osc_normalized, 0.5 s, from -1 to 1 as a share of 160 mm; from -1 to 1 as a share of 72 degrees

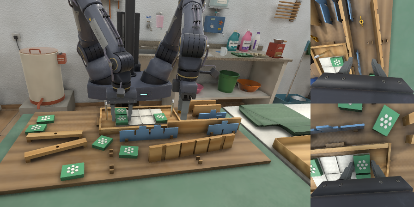R 433 -71 55, 0 0 -100, 1 -100 0, 54. L 559 131 141, 0 0 -100, 98 -19 0, 58. Base. Camera 1114 -108 452, -87 22 -43, 21 98 7

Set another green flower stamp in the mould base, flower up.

[0.330, -0.210, 0.285, 0.000, 0.001, 0.011, -0.26, 0.000, 0.000, 0.000, 0.000, 0.000, 0.000, -0.05, 0.000, 0.000, 0.000]
